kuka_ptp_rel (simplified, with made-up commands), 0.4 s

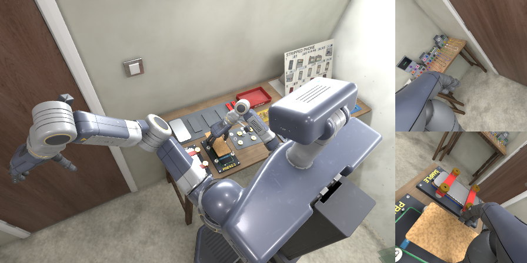R joints 42 22 -46 102 52 -98 -57, 414 -121 935, 0 0 -100, 21 98 0, 73, tips 15 4 124, 24 91 126, 6 91 125, -10 41 59, -21 41 53. L joints 10 107 44 73 -73 -107 -26, 423 528 1367, 0 0 -100, -59 -80 0, 96, tips 15 12 123, 21 -106 124, 4 -106 125, -13 -107 122, -28 -104 102. Torso joints 657. Base. Camera -26 409 1919, 45 -39 -80, -62 -79 4

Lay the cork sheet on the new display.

R: PTP_REL {A1 4.52, A2 -9.36, A3 -1.31, A4 1.78, A5 -6.17, A6 0.46, A7 -6.99}
R: GRIP(58.0)
L: PTP_REL {A1 -0.08, A2 -0.06, A3 -0.02, A4 -0.07, A5 0.00, A6 0.05, A7 0.13}
